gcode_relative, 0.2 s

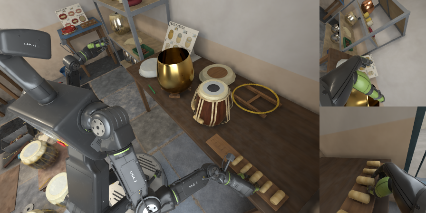R 176 -729 27, 59 -43 -68, -53 -84 7, 9, tips 15 32 124, 15 69 125, 7 43 73, -10 41 65, -22 39 59. L 490 159 491, 65 -75 11, -76 -63 17, 96, tips 15 12 123, 21 -106 124, 4 -106 125, -13 -107 122, -28 -104 102. Base. Camera -114 -544 821, 54 40 -74, 41 -89 -17

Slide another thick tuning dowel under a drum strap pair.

T1 G91 G1 X0.3 Y-0.4 Z5.8 A0.5 B-0.2 C0.0 S0.0
T1 M100 (thumb) 1.1 6.4 -2.8
T1 M100 (index) 1.5 -5.8 -2.4
T1 M100 (middle) 0.0 0.1 -1.5
T1 M100 (ring) 0.0 -0.1 -1.6
T1 M100 (little) 0.4 0.9 -1.6
